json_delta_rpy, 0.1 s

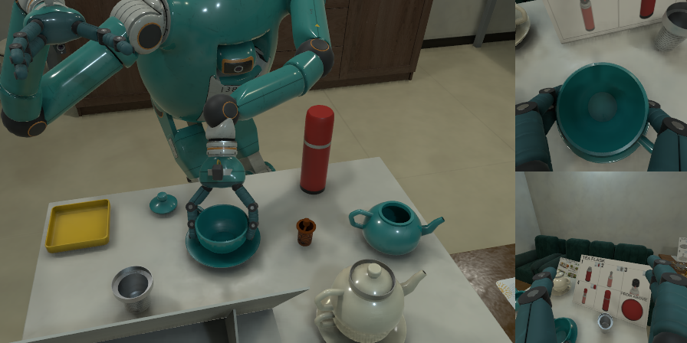R 420 -480 1173, 99 -8 -7, -8 -99 7, 126, tips 0 -75 146, 12 74 147, -12 74 147. L 532 -320 803, 52 -36 -77, -64 -77 -7, 95, tips 0 59 145, 12 -54 146, -12 -54 146. Base. Camera 1055 -623 1450, -62 46 -64, 59 81 0

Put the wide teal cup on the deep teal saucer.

{"right": {"position": {"x": 9.2, "y": 8.3, "z": -6.6}, "rotation": {"roll": -0.2, "pitch": 1.1, "yaw": 1.0}}, "left": {"position": {"x": -1.5, "y": 2.9, "z": 8.1}, "grip": 0.80, "thumb": {"thumb_x": 0.0, "thumb_y": 1.7, "thumb_z": -0.1}, "index": {"index_x": 0.0, "index_y": -1.6, "index_z": 0.0}, "middle": {"middle_x": 0.0, "middle_y": -1.6, "middle_z": 0.0}}}
